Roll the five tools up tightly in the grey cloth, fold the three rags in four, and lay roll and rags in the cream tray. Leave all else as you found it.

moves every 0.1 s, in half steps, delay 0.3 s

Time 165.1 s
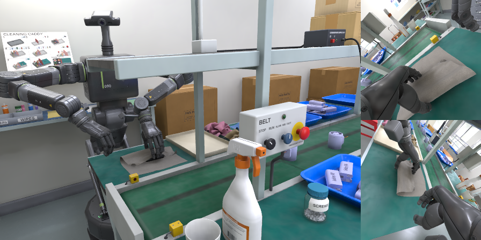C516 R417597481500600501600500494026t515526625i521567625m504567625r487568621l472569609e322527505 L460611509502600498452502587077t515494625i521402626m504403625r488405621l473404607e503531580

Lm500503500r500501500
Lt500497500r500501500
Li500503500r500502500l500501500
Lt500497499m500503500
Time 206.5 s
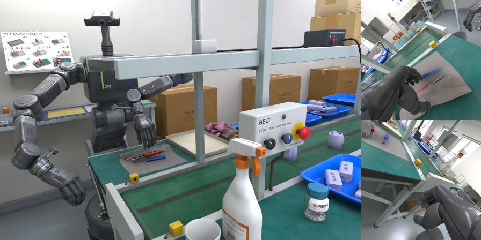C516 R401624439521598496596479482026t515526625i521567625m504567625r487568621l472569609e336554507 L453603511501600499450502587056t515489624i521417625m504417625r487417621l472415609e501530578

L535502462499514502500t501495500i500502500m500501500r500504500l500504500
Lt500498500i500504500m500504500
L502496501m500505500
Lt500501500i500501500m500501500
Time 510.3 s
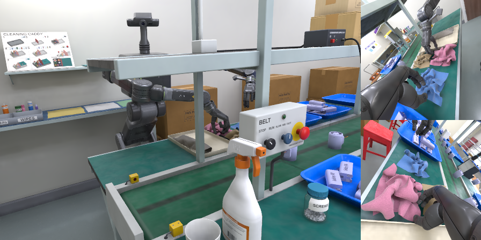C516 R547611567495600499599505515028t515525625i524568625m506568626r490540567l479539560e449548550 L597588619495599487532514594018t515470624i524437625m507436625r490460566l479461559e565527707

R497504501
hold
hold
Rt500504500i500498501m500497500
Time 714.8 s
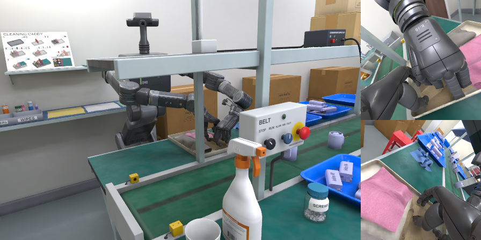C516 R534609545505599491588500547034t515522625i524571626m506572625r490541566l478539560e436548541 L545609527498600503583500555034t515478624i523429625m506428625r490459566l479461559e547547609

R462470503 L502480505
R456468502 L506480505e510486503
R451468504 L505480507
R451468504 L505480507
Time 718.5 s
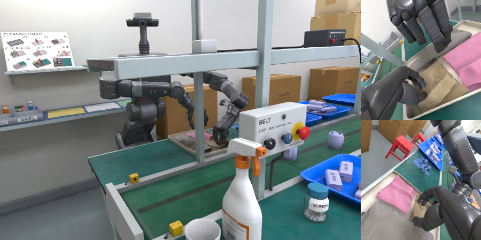C516 R517595546505599491588500547036t515521625i524572626m506572625r490541566l478539560e417538531 L545611531500600500584500555008t515465625i524441625m506441625r490460566l479461559e553548615

L509478509
L502468505
L500462504
L499462506
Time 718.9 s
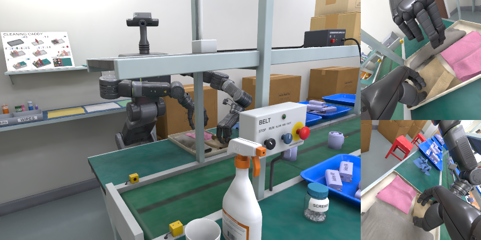C516 R517595546505599491588500547036t515521625i524572626m506572625r490541566l478539560e417539531 L548610533500600500584500555008t515465625i524441625m506441625r490460566l479461559e555548618

L507462513
L515462519
L519460523
L519462523
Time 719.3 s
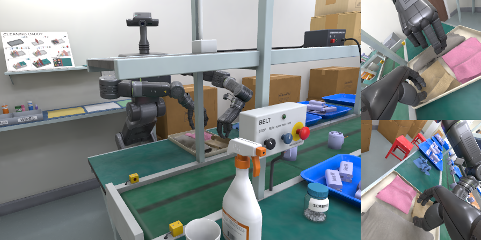C516 R517595546505599491588500547036t515521625i524572626m506572625r490541566l478539560e417539531 L549603534500600500584500555008t515465625i524441625m506441625r490460566l479461559e558545620

L515470519
L511478514
hold
L500492504
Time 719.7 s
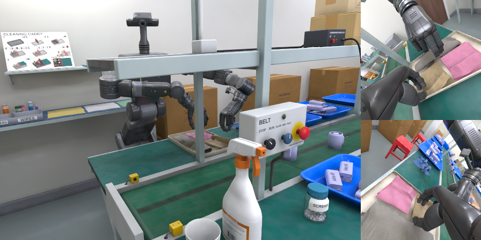C516 R517595546505599491588500547036t515521625i524572626m506572625r490541566l478539560e417538531 L553596539500600500584500555008t515465625i524441625m506441625r490460566l479461559e561542624

hold
hold
hold
L491502495e496496491
L483508489
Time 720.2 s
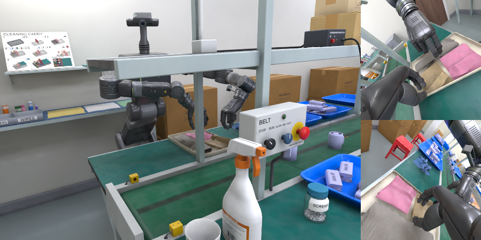C516 R517595546505599491588500547036t515521625i524572626m506572625r490541566l478539560e417539531 L554595540500600500584500555008t515465625i524441625m506441625r490460566l479461559e562541625

L472512484
L467518481
L463520479
L463520476
L463518476
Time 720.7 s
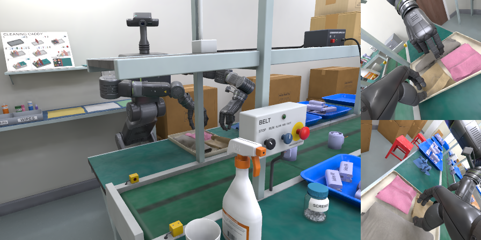C516 R517595546505599491588500547036t515521625i524572626m506572625r490541566l478539560e417539531 L551597537500600500584500555008t515465625i524441625m506441625r490460566l479461559e560542623

L464520477
L471522483
L480522487
L488524494
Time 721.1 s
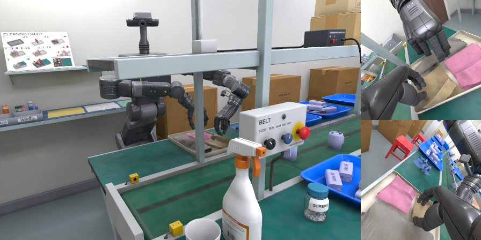C516 R517595546505599491588500547036t515521625i524572626m506572625r490541566l478539560e417539531 L543601532500600500584500555008t515465625i524441625m506441625r490460566l479461559e556544618

L494526499
L495528502
L496524500
L495520497
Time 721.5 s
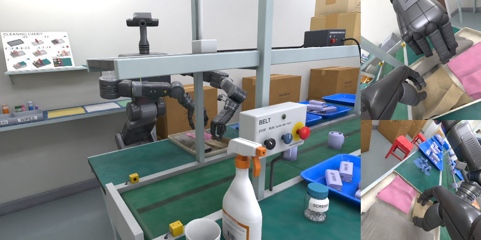C516 R517595546505599491588500547036t515521625i524572626m506572625r490541566l478539560e417538531 L540606530500600500583500555008t515465625i524441625m506441625r490460566l479461559e553547616

L492516498
L488508496e492498489
L488502494
L487498491
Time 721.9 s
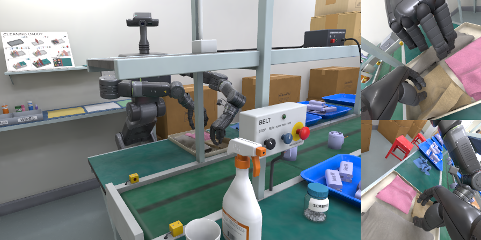C516 R517595546505599491588500547036t515521625i524572626m506572625r490541566l478539560e417539531 L539612529500600500584500555008t515465625i524441625m506441625r490460566l479461559e551550615

L484498492
L484496492
L484496492
L486494493
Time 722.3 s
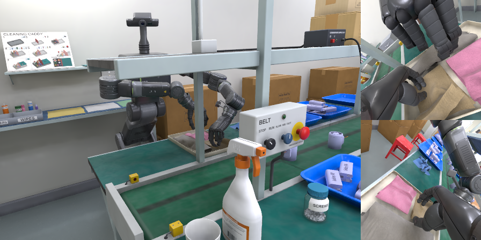C516 R517595546505599491588500547036t515521625i524572626m506572625r490541566l478539560e417539531 L537613527500600500584500555008t515465625i524442625m506441625r490460566l479461559e550549613

L489490495
L492480498
L496470500
L501466503
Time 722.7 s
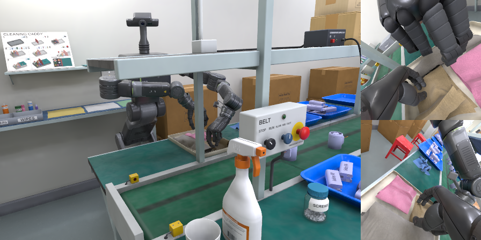C516 R517595546505599491588500547036t515521625i524572626m506572625r490541566l478539560e417539531 L534612526500600500583500555008t515465625i524441625m506441625r490460566l479461559e548549611

L504466505
L516468513
L524470519
L531470523
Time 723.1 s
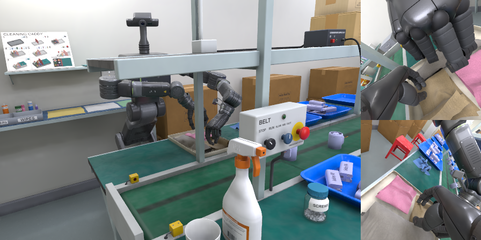C516 R517595546505599491588500547036t515521625i524572626m506572625r490541566l478539560e417539531 L534607525500600500584500555008t515465625i524441625m506441625r490460566l479461559e550546612

L533470524
L533470524
L529472522
L526476520e516484513
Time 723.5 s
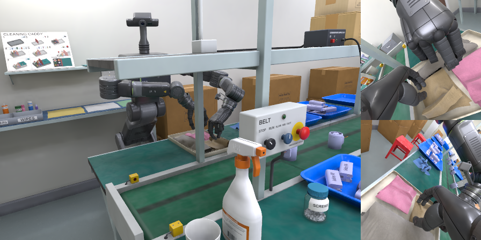C516 R517595546505599491588500547036t515521625i524572626m506572625r490541566l478539560e417539531 L539601529500600500583500555008t515465625i524441625m506441625r490460566l479461559e555544616

L519480516
hold
hold
hold
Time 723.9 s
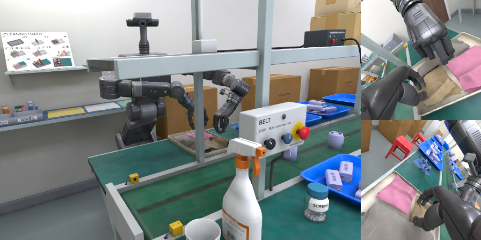C516 R517595546505599491588500547036t515521625i524572626m506572625r490541566l478539560e417539531 L545597533500600500583500555008t515465625i524441625m506441625r490460566l479461559e558541620

hold
L499498502
L499500502t500505500i500495500m500494500
L496506503t500508500i500492500m500492500
L493516505497500501500
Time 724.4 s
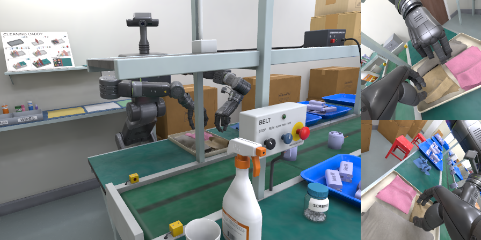C516 R517595546505599491588500547036t515521625i524572626m506572625r490541566l478539560e417539531 L546596533500600500584500555008t515465625i524441625m506441625r490460566l479461559e559541620

L489524508496500503500
L491530509498500504500
L489530508497500505500
L489530508
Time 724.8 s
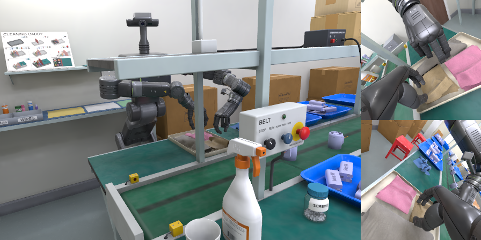C516 R517595546505599491588500547036t515521625i524572626m506572625r490541566l478539560e417539531 L545599534499600499583501555024t515472625i524434625m506434625r490460566l479461559e559543621

L492528507496500503500
L493524505
L496520503
L496518503
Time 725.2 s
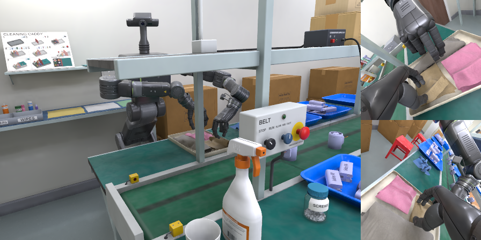C516 R517595546505599491588500547036t515521625i524572626m506572625r490541566l478539560e417539531 L543606535496600497583505555024t515473625i524433625m506433625r490460566l479461559e559547623

L497516501
L499516502
L499516502
L501512503
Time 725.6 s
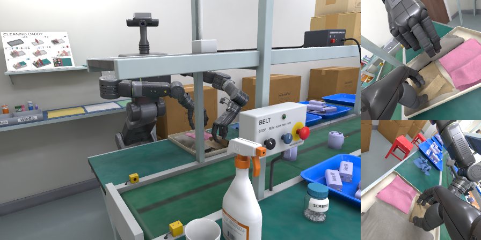C516 R517595546505599491588500547036t515521625i524572626m506572625r490541566l478539560e417539531 L543610535496600497583505555024t515473625i524433625m506433625r490460566l479461559e558550623

L504504505
L506500505
L506500505
L504500505
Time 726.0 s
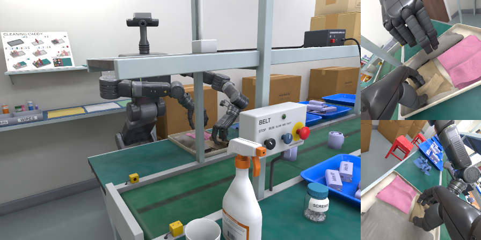C516 R517595546505599491588500547036t515521625i524572626m506572625r490541566l478539560e417539531 L543612536496600497583505555024t515472624i524433625m506433625r490460566l479461559e557551622

hold
Lt500502500
hold
hold
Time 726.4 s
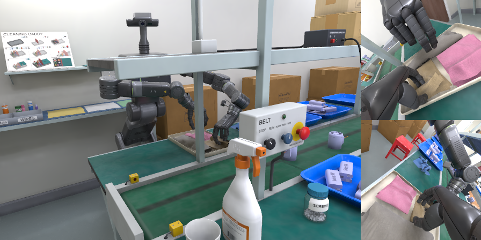C516 R517595546505599491588500547036t515521625i524572626m506572625r490541566l478539560e417539531 L545612536496600497583505555023t515471624i524433625m506433625r490460566l479461559e557551623

L496500500t500506500i500497500m500497500
L494500499t500513500i500492500m500491500
L492500498t500521500i500487500m500486500
L492498498501500498500t501522500i500488500m500487500
L494500499t501521499
L496500498t501517499m500497500
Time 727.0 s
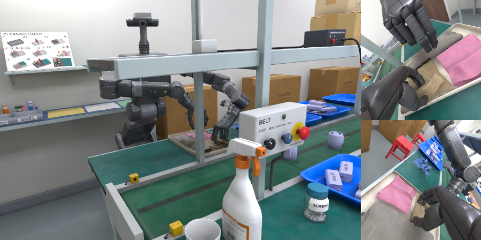C516 R517595546505599491588500547036t515521625i524572626m506572625r490541566l478539560e417539531 L544612536496600497583505555038t515479624i524426625m506425625r490460566l479461559e557551622

L496500500t500512499
L497500501501500498500t500508500i500501500m500501500
L496500500t500493501i499504500m500504500r500500499l500500499
L496500498t500484500i499507499m500507499r500500497l500500497e496492491
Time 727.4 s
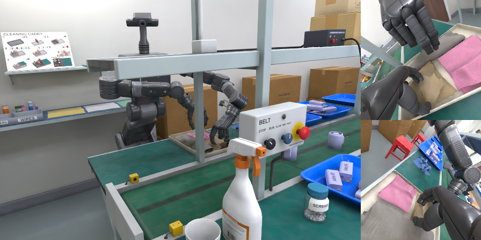C516 R516595546505599491588500547036t515521625i524572626m506572625r490541566l478539560e417539531 L542612535497600497583504555061t516494623i524419625m506418625r490460566l479461559e556551622

L494498499t500480499i499508499m500507498l501500497
L492500498500500500500t500484499i500507500m500507499r500500497
L492498498t499507501i501492501m500494501r500500502l500500502
Lt499514501r500500502l500500502
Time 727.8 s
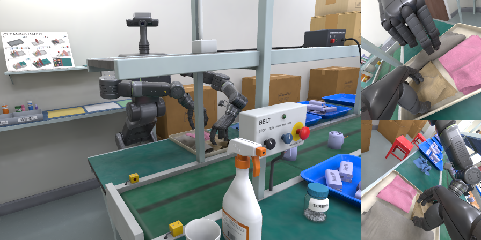C516 R517595546505599491588500547036t515521625i524572626m506572625r490541566l478539560e417538531 L542613534498600498583503555043t515482624i523426624m506424624r490460564l479461557e556550621

L497498501t499515501
Lt500510500i500497500r500500501l500500502
Lr500500501l500500501
hold
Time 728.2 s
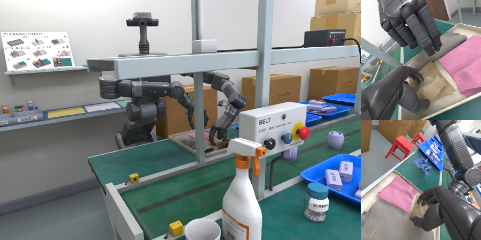C516 R517595546505599491588500547036t515521625i524572626m506572625r490541566l478539560e417539531 L541613534498600498583503555055t514489625i524419625m506419625r490460565l479461558e556550620

hold
L499494502t501501500
L499488502t501500500
L499478502500500500500t501499499
L497470501t500496500
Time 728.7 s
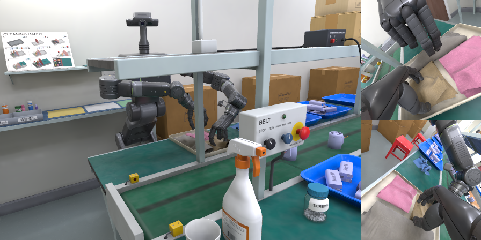C516 R517595546505599491588500547036t515521625i524572626m506572625r490541566l478539560e417539531 L541612534498600498583503555060t515493625i524418625m506418625r490460566l479461559e556550620

L500468504t500496500
L503468508
L509466513500496500500
L514464521501490498500
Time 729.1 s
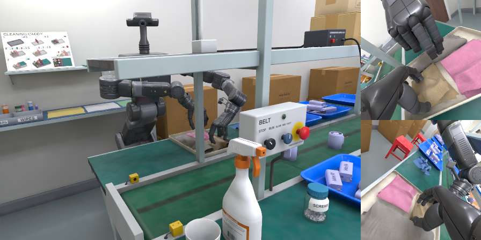C516 R517595546505599491588500547036t515521625i524572626m506572625r490541566l478539560e417538531 L541608534498600498583503555057t515490624i524418625m506418625r490460566l479461559e557548621

L521462529501486498500
L526462533501486498500
L527462536503486499500
L527462536503486499500
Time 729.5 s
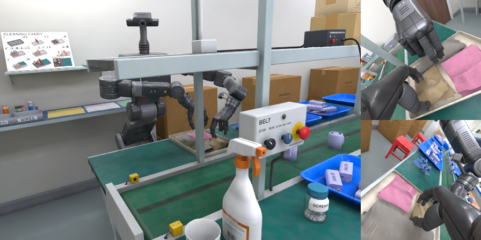C516 R517595546505599491588500547036t515521625i524572626m506572625r490541566l478539560e417538531 L544601538499600498580502560056t515489624i524418625m506418625r490460566l479461559e562545627

L525462535501486498500e526474542
L525462535501486498500
L521470529500488500500
L516476522500490500500
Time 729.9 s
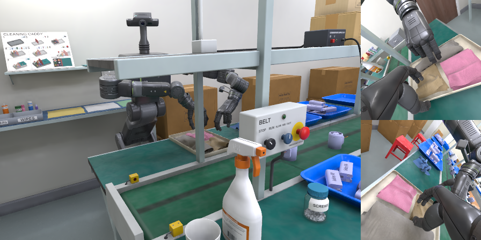C516 R517595546505599491588500547036t515521625i524572626m506572625r490541566l478539560e417539531 L550594545500600499574501567056t515489624i524418625m506418625r490460566l479461559e568541636

L505486512
L500492504
hold
hold
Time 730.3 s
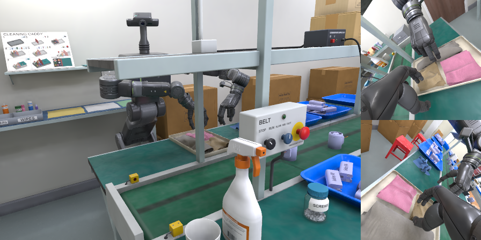C516 R517595546505599491588500547036t515521625i524572626m506572625r490541566l478539560e417539531 L554590550500600499569500572056t515489624i524418625m506418625r490460566l479461559e570538642

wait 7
R500496509500502500500t500498500i500502500m500501500 L503496513500494500500t500498500i500502500m500502500
R501494521502506501500m500502500e507488499 L509496527500488500500t500492500i500508500m500508500
R504490536502510501500 L518494545500480500500t500488500i500512500m500512500
R507488544502514501500 L523494557500474500500t500489500i500512500m500512500
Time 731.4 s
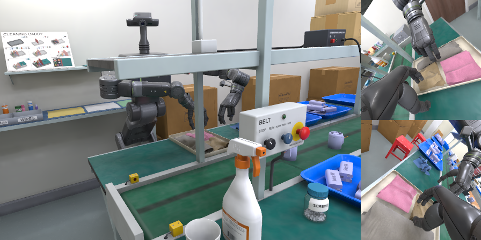C516 R517595547505599491588500547036t515521625i524573626m506573625r490541566l478539560e417538531 L554589550500600499568500573055t515489624i524418625m506418625r490460566l479461559e571538643

R509486549502516501500 L524492564500470500500t500489500i500513500m500512500
R507488548504516502500 L524492564500470500500t500490500i500512500m500511500
R505488547504514500500 L525492562500470500500t500490500i500506500m500505500
R506488546503514499500 L525494562502470501500t500496500i500504500m500504500
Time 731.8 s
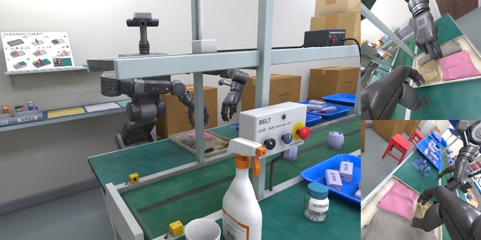C516 R518593555503600492592500539039t515520625i524574626m506574625r490541566l478539560e420535531 L558589560500600499555500583029t515476625i524432626m506432625r490460566l479461559e574536656

R507488548502514501500 L525494562502470501500t500496500m500502500
R508488547502516501500 L525494562500470500500t500498499i499503499m500502499e498478571
R509490545502516501500 L525494560500470500500t500492497i499505498m500505498r500500498l500500498
R510492541504516500500 L526494558501470498500t499499500i500500499m500501500r500500501l501500500
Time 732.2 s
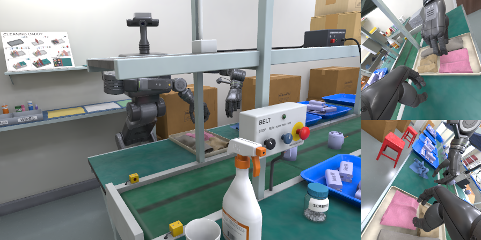C516 R520591564502600493596500529039t515520625i524574626m506574625r490541566l478539560e423534532 L564588573500600500537500593013t516468625i524440626m506440625r490460566l479461559e575534672

R512496538504516500500 L527500557501470498500i500498501r500500501l500500501
R511498535503516499500 L528502555500470500500m500498501
R512498533503516499500 L529502553500472500500
R513496531503516499500e531500514 L529502553500472500500
